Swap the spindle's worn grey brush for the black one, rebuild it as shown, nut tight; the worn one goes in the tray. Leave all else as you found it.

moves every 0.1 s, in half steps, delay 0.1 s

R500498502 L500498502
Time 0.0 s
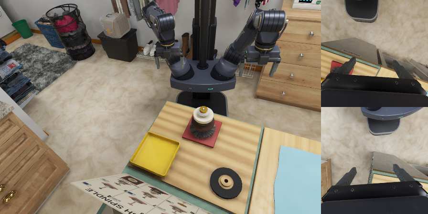C548 R492653453500600500599500484110e472611527 L583645414500600500599500484110e602619483

R500496502 L500496502
R500488502e500490498 L500488502e500490498
R500478502e500476498 L500478502e500476500
R500466502e500464500 L502466502e500464500
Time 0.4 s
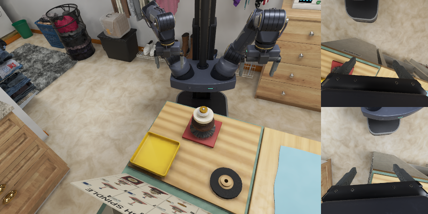C548 R492650453500600500599500484110e472609527 L583642414500600500599500484110e602617483

R500458502e500460498 L502456502e498460498
R502448502e502456496 L500446502e496460494
R500444502e502456496 L500444502e492458496
R500446502e502456496 L500448502e492456500
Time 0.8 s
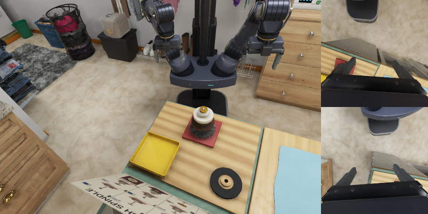C548 R492642453500600500599500484110e472603527 L583634414500600500599500484110e602610483

R500452502e500456498 L500452502e496454500
R502456502e500456498 L500454502e500456498
R500456502e500456500 L500454502e502456498
R500454502e500454500 L500454502e502456498
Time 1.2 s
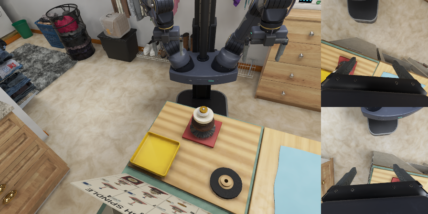C548 R492631453500600500599500484110e473591527 L583623414500600500599500484110e601598482

R500452504e500454500 L500452502e500456500
R500452502e500456498 L500454502e500456500
R500452502e500456498 L500452504e498456500
R500454502e502456498 L500454502e500456500
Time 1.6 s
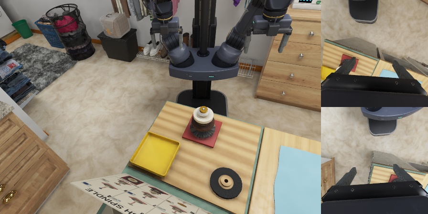C548 R492623453500600500599500484110e472584527 L583614414500600500599500484110e601591482

R502452502e502454498 L500450502e496454500
R502452502e500454498 L500452502e496454500
R500454502e500454498 L500452502e500456500
R500454504e500454500 L502454502e502456498
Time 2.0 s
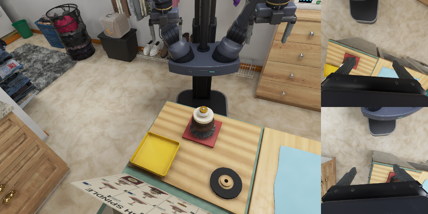C548 R492613453500600500599500484110e473574527 L583605414500600500599500484110e601581483

R500452502e500454500 L502454502e502456498
R500454502e500454498 L500454504e504456498
R500462502e500456500 L500460504e506456500
R500472502e500462502 L500470502e506460502
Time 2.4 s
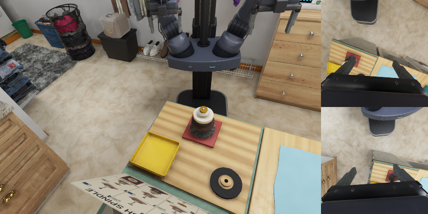C548 R492603453500600500599500484110e473562527 L583595415500600500599500484110e602570483

R502480502e500476500 L500482502e504474502
hold
hold
hold
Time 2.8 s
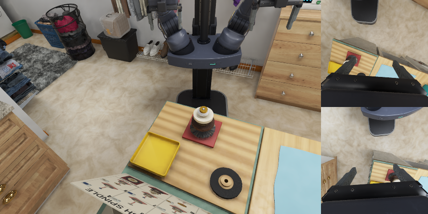C548 R492601453500600500599500484110e472559527 L583593414500600500599500484110e602566483

hold
R500498504 B502501498
B510505490
B523511477
B537517463
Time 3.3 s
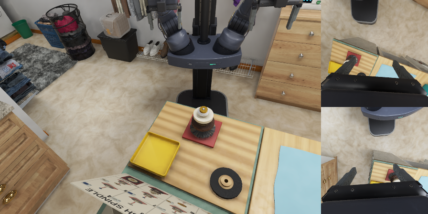C548 R491600453500600500598500482110e473559525 L581592412500600500598500482110e602566477

B548522453
B555525446
L502500498 B556525445
B554523447
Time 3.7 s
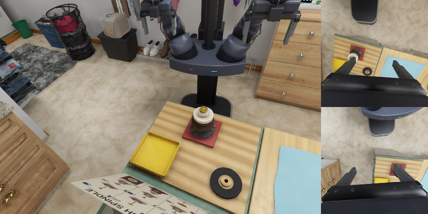C548 R484601439500600500595500469110e476559514 L567593386500600500595500469110e596567447

B548521452
B538517463
B526512474
B511505489
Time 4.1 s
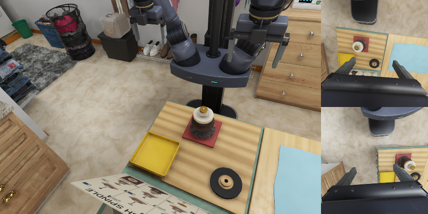C548 R476601429500600500591500458110e477559506 L553593367500600500591500458110e590566429

hold
R500498506
hold
hold
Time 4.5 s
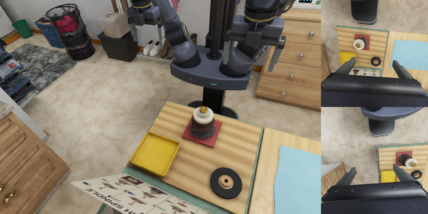C548 R475600429500600500590500457110e477559505 L550592365500600500590500456110e588566425

hold
hold
hold
R506504496500508500460 L504506506502492502500
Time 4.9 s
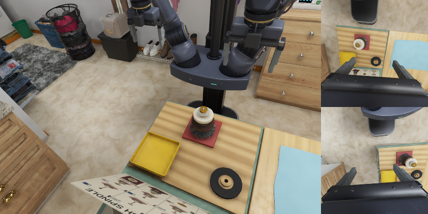C548 R474601428500600500590500457110e477559504 L550593365500600500590500456110e588566425

R515510487500520500460 L508514510504482504500
R527520475500540500460 L513528521510464508500
R540530464500558500500 L519542529513448513500
R552542448500578500500 L525558537517428517500
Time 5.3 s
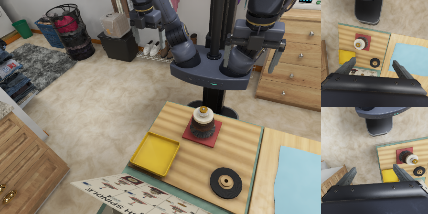C548 R477603425500600500583500444110e477559502 L551596367497600503595504468110e592565427

R561550438498592500460 L530568543521414519500
R567554431498602500467 L530572547525406521500
R571552429500600500500 L530572545525406523500
R573552425500592500500 L530576545525404523500
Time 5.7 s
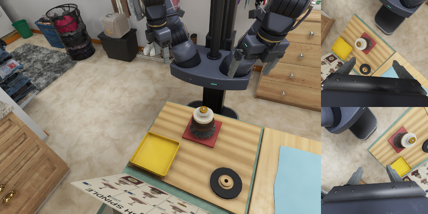C548 R490614411500600500526500403060e483561486 L557611376477597511592518535110e609560440

R573550427498578500500 L532574543523404521500
R573550425498570500500 L532574543525404521500
R573548425498566500500 L532574541525404521500
R571548425498564500500 L532574537523406521500
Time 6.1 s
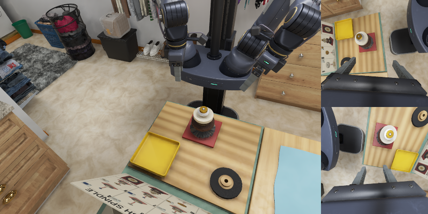C548 R506625395500600501471501404050e494566470 L564627384456589504544518588110e620559455

R569546427498562500500 L530570537523410521500
R563542435498556500500 L529560533519422517500
R552536446498548500500 L525550527517436513500
R534532463498534500500 L515532519512456508500
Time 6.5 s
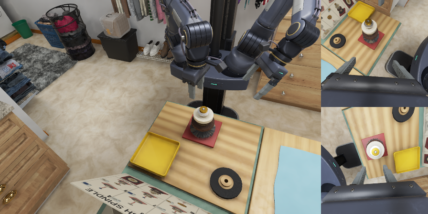C548 R520635381500600501435500424050e505575456 L570641390446583487485505599110e626560466

R521532477498520500500 L509520514506472506500
R508530490 L504508508502488502500
R504526498
R500516502
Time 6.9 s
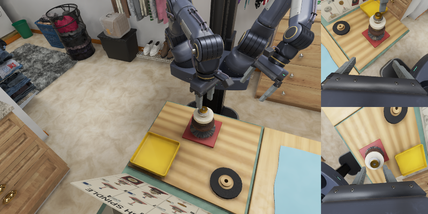C548 R524641376500600500425500433050e508579453 L572645393446582481467500594110e627560469

hold
hold
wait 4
R498498504 L498496504
R498496504
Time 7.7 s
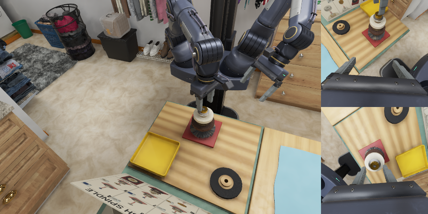C548 R524643376500600500426500433050e508579453 L572645393446582481467500594110e627560469

hold
hold
hold
R498508506500502500500
R496518506500502500494
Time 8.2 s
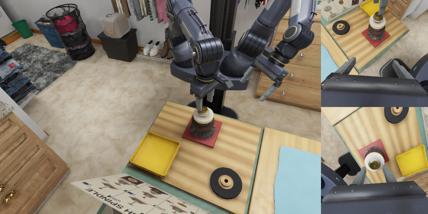C548 R524642376500600500426500433050e508578453 L572645393446582481467500594110e627560469

R496528506
R498530506
R498528506
R498520504
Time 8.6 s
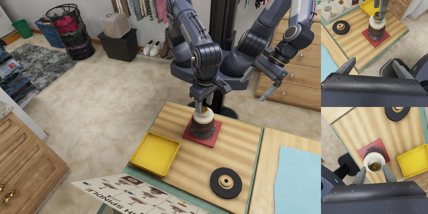C548 R524648377500600500425500434050e507578453 L572645393446582481467500594110e627560469

R500512502
R500504502
hold
R498498504500500498480
